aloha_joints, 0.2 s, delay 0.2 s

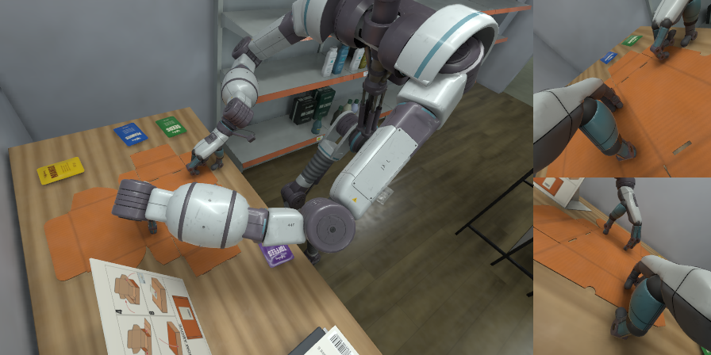R joints 28 51 -47 130 1 -68 63, 513 -174 782, 13 1 -99, 99 5 13, 29, tips 24 24 132, 25 93 135, 8 54 93. L joints 68 14 -52 68 75 -74 -60, 749 -63 802, 0 0 -100, 8 100 0, 89, tips 21 -3 154, 29 -112 155, 5 -113 154. Torso joints 503. Base. Camera 804 499 1562, -45 -51 -73, -83 54 14
[1.191, 0.250, -0.899, 1.193, 1.309, -1.293, -1.042, 0.74, 0.021, -0.003, 0.154, 0.029, -0.112, 0.155, 0.005, -0.113, 0.154, 0.493, 0.898, -0.824, 2.262, 0.017, -1.181, 1.093, 0.24, 0.024, 0.024, 0.132, 0.025, 0.093, 0.135, 0.008, 0.054, 0.093, 0.503, 0.000, 0.000, 0.000]

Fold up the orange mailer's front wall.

[1.195, 0.244, -0.910, 1.178, 1.298, -1.296, -1.045, 0.76, 0.021, -0.003, 0.154, 0.030, -0.113, 0.155, 0.006, -0.113, 0.154, 0.508, 0.885, -0.822, 2.237, 0.019, -1.169, 1.084, 0.25, 0.024, 0.024, 0.133, 0.025, 0.092, 0.134, 0.008, 0.054, 0.093, 0.502, 0.000, 0.000, 0.000]
